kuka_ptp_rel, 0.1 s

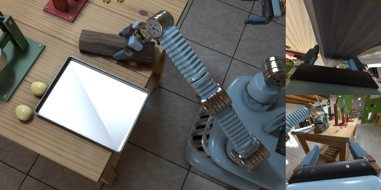R joints -16 -56 -14 138 30 27 114, 317 -258 69, 89 45 -7, 45 -89 9, 94. L joints -26 47 6 30 -46 82 35, 701 89 36, 59 15 -79, -25 97 0, 89. Torso joints 245. Camera 417 583 990, 12 -34 -93, -91 -42 4

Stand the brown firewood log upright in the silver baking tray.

L: PTP_REL {A1 -0.34, A2 -1.89, A3 -0.10, A4 2.02, A5 -0.36, A6 -0.11, A7 -0.91}
L: GRIP(79.3)
